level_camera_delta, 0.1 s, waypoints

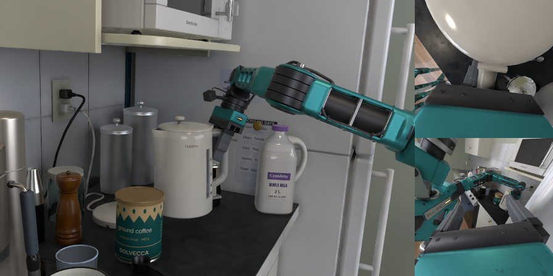R 644 3 1128, -80 7 -60, -58 -36 73, 94. L 31 257 1074, -32 93 -19, -48 1 88, 26. Camera 443, 1 20 98, 100 -6 0

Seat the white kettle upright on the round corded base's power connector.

R502500499500500500500 L429496499498531503474
